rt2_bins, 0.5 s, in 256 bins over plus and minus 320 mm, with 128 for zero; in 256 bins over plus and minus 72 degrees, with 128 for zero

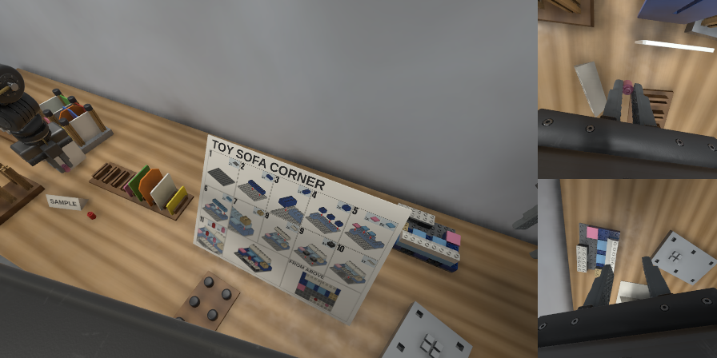R 420 -359 242, 0 0 -100, -97 -22 0, 42. L 442 716 82, 4 12 -99, 96 -29 0, 14. Base. Head 15 52. Camera 123 20 645, 60 16 -79, 26 -97 0

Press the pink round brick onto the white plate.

0 128 128 128 128 128 128 158 128 84 157 126 129 90 255 128 128 128 128 128
